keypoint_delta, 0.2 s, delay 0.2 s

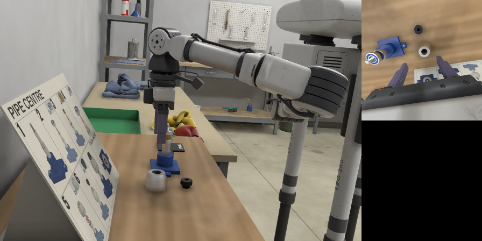R -31 247 903, 1 100 1, 15 0 -99, 74. Base. Camera 386, 2 23 97, 100 -8 0

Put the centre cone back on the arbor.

R499558492500501499500500499
